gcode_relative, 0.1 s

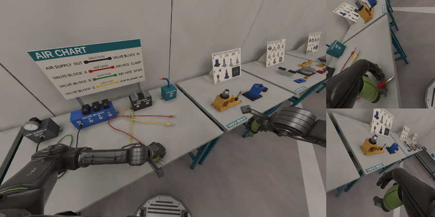R 406 -378 203, 1 0 -100, 86 -51 1, 28, tips 15 25 124, 24 68 125, 6 68 125, -10 40 66, -21 39 60. L 333 40 15, -3 3 -100, -79 61 4, 27, tips 15 -26 124, 23 -67 125, 6 -68 125, -10 -41 66, -21 -39 59. Base. Camera 103 3 630, 71 4 -70, 5 -100 0

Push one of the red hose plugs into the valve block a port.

T1 G91 G1 X0.0 Y0.0 Z0.0 A0.0 B0.0 C0.0 S28.1
T2 G91 G1 X0.0 Y0.0 Z0.0 A0.0 B0.0 C0.0 S26.3
T2 M100 (thumb) 0.1 -2.5 0.3
T2 M100 (index) -0.1 2.4 -0.1
T2 M100 (middle) 0.0 3.4 0.3
